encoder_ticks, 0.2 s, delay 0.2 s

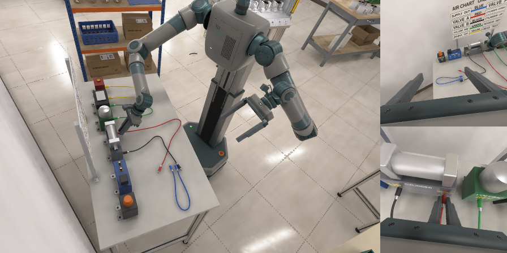R joints 60 20 -87 82 -149 78 93, 724 -121 55, 48 -19 -85, -37 -93 0, 13. L joints 3 57 28 144 -109 85 12, 493 385 427, 76 -27 -60, -40 -91 -11, 128. Torso joints 899. Base. Camera 1140 616 1153, -53 -36 -76, -70 69 16
2729,2275,1054,2980,349,2937,3104,13,2086,2696,2366,3687,802,3016,2188,128,899,0,0,2048

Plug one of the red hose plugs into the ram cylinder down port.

2730,2271,1054,2960,340,2928,3101,6,2090,2698,2358,3685,799,3015,2190,128,899,0,0,2048
